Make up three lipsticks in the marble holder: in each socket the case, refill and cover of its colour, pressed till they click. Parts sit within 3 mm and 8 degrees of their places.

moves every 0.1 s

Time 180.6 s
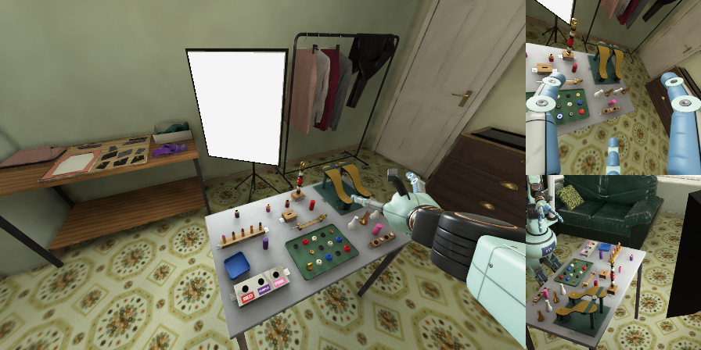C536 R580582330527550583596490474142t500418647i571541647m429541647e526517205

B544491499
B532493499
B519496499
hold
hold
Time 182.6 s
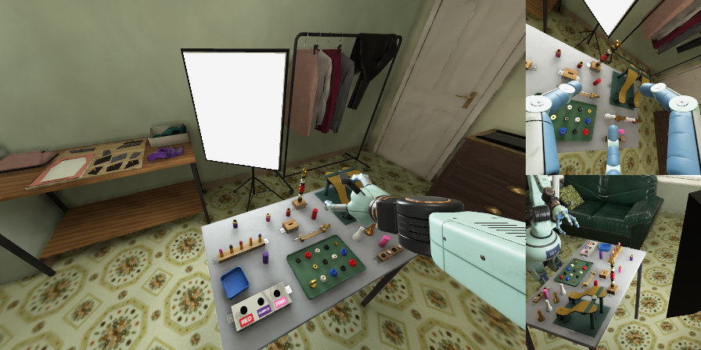C536 R558590341500558581596477516088t500443647i543525647m457525647e537513215

R469512515494483495500t500508500i490494500m510494500
R469512515494483496500t500508500i489494500m511494500
R469513515494483495500t500508500i489494500m511494500
R469514515495483495500t500511500i489494500m511494500
R470514515495483495500t500512500i495497500m505497500
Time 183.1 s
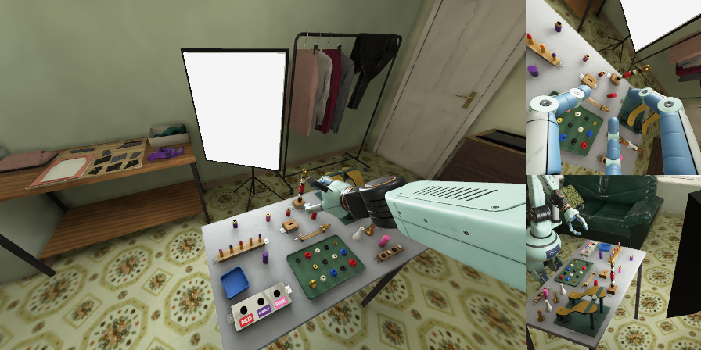C536 R541597349482568572583471548055t500457647i527516647m473516647e544511229

R470514515494483494500t500512500i496498500m504498500
R470514515494484494500t500512500
R469515515494484494500t500505498i491495497m509495497
R469515515494484494500t500504500i499499500m501499500
R469515515494484494500t500507498i492495497m508495497
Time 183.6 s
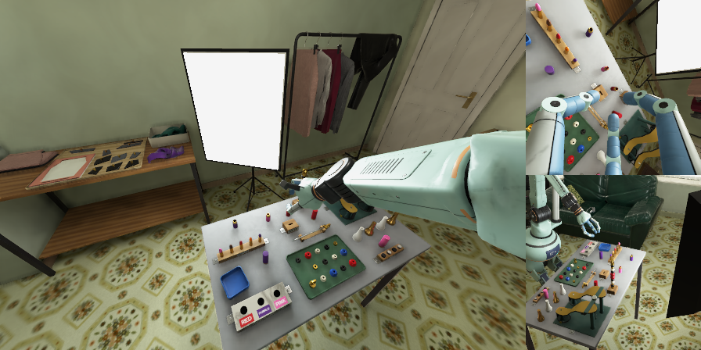C536 R524606357472578556561470574038t500470646i522513646m478513646e546512247

R469516515494484494500t500514496i486492493m514492493
R470517515494485494500t500500501i503502501m497502501
R470517515494485493500
R469517515494484493500
R468518515494484493500
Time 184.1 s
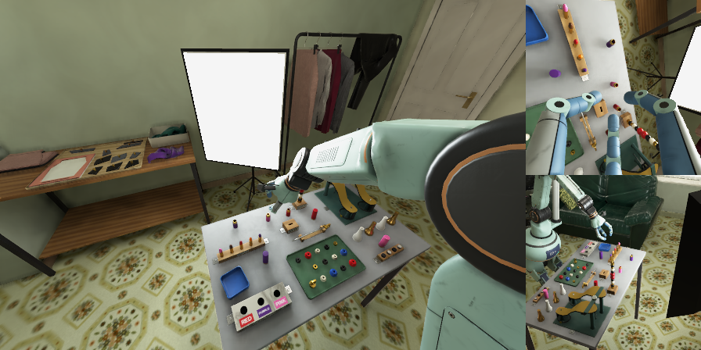C536 R507615365469588536532474591039t500472647i523513646m477514646e542517267

R469519515494485492500
R469519515494485492500
R469520515495485492500
R469521515495485492500
R469521515495485491500
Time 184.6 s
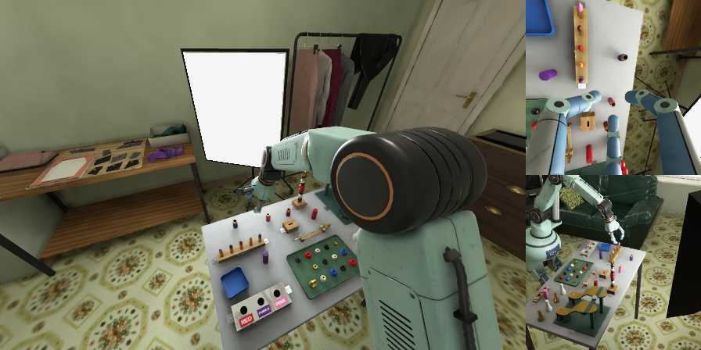C536 R490626373476595518501482598040t500471647i524514647m476514647e533529286

R469522514495486491500
R469524514495486491500
R470525514495486490500
R470526514496486490500
R471527513496486490500
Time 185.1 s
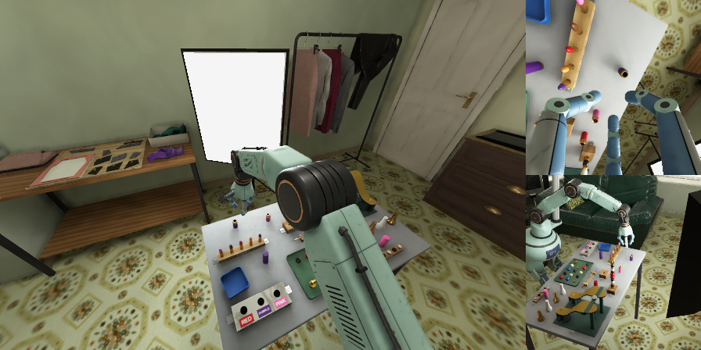C536 R474640380492600504472494596040t500471647i524514647m476514647e518550303

R474529512496487491500
R479529510498491494500
R485526507500496497500
R492519504
R496512502
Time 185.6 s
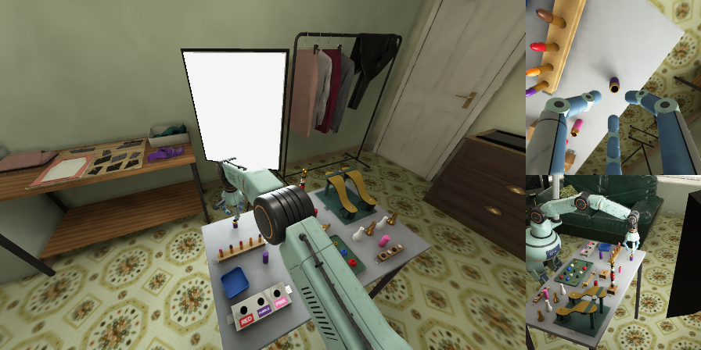C536 R466653384500600500461500592040t500471647i524514647m476514647e508571311

R499506501
hold
R500500500
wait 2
R499503498499499500500
R497507497
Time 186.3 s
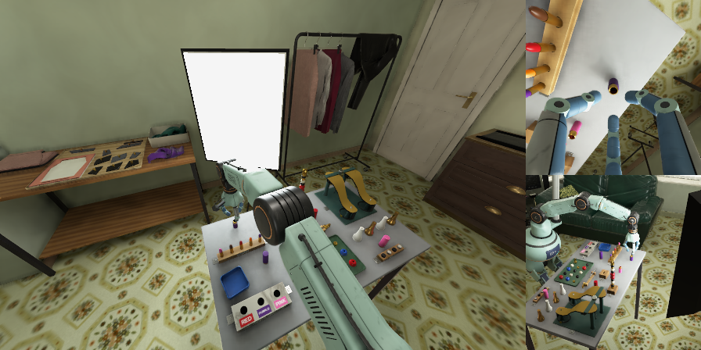C536 R466654384500600500461500592040t500471647i524514647m476514647e508572311

R497514497
R498520498
R500522499
R500521499
R500516500
